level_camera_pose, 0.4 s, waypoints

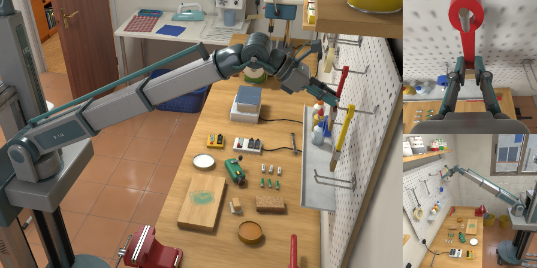R 330 534 872, 85 48 -19, -22 0 -98, 15. Base. Camera 1199, 0 60 80, 100 0 0
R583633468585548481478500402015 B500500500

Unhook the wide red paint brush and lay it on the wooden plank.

R570629471559580487478500403000
